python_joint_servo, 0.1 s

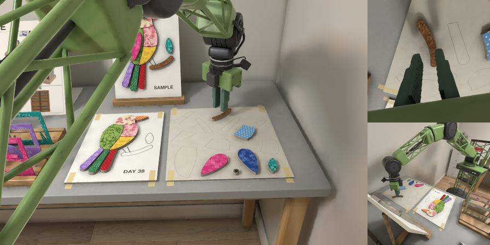R joints 2 64 58 0 58 27, 1114 -34 26, 0 0 -100, -49 -87 0, 21. Torso joints 628. Camera 358 -220 503, 77 31 -56, 35 -94 -4
arm.servo_j([0.033, 1.111, 1.012, 0.004, 1.020, 0.475])
arm.gripper.move(0.021)
torso.move(0.628)

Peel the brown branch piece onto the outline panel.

arm.servo_j([0.042, 1.122, 0.995, 0.004, 1.026, 0.409])
